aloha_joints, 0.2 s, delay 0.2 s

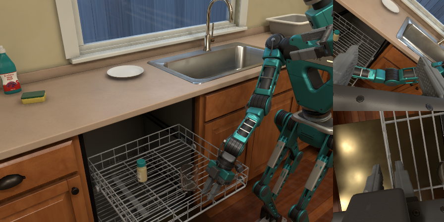R joints 41 -17 -14 40 -21 -58 26, 628 -42 79, 50 -8 -86, 0 -100 9, 23. L joints 75 46 -29 112 -65 72 13, 391 85 630, 15 -92 -36, -89 -28 36, 94. Torso joints 128. Camera 1231 576 859, -51 -74 -45, -82 58 -3
[1.307, 0.800, -0.502, 1.963, -1.126, 1.263, 0.220, 1.00, 0.714, -0.289, -0.247, 0.703, -0.360, -1.018, 0.458, 0.25, 0.128]

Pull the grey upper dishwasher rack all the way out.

[1.306, 0.801, -0.501, 1.965, -1.126, 1.262, 0.220, 1.00, 0.643, -0.233, -0.353, 0.920, -0.274, -1.155, 0.463, 0.70, 0.129]
